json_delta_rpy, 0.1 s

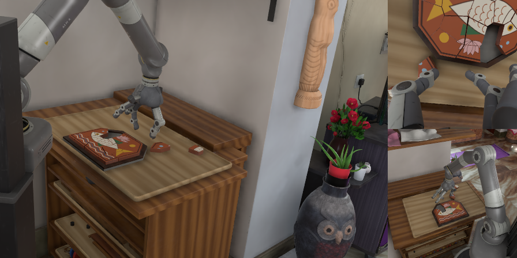R 478 -330 72, 4 5 -100, 60 80 7, 61, tips 0 -44 176, 30 124 157, 0 41 178, -30 125 157. Base. Camera -999 -486 706, 92 -2 -38, 3 -99 10

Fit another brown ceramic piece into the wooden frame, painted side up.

{"arm": {"position": {"x": -3.6, "y": -28.6, "z": -0.8}, "rotation": {"roll": -0.3, "pitch": 0.2, "yaw": 0.2}, "grip": 0.41}}
